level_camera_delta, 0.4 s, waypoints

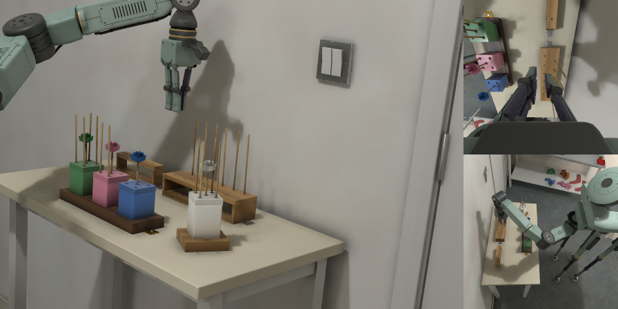R -103 287 1668, -1 100 0, 72 1 70, 15. Base. Camera 520, 2 23 97, 100 -8 0

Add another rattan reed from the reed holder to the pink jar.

R541511535501500500500 B500500500
